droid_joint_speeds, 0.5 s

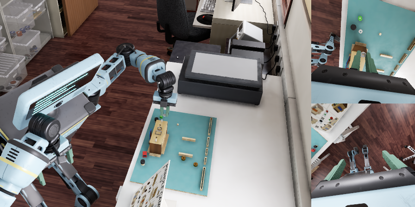R joints 140 31 -59 119 -55 115 -80, 340 -133 333, 0 0 -100, 0 -100 0, 110. L joints 107 106 -68 123 -83 92 -46, 323 515 132, 0 0 -100, 90 44 0, 15. Torso joints 300. Base. Camera 1047 -508 1257, -46 61 -65, 79 62 1

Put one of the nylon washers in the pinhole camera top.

[0.00, 0.00, 0.00, 0.00, 0.00, 0.00, 0.00, 0.00, 0.08, -0.05, -0.07, 0.11, -0.03, 0.02, 0.13, 0.91, 0.000, 0.000, 0.000, 0.000]
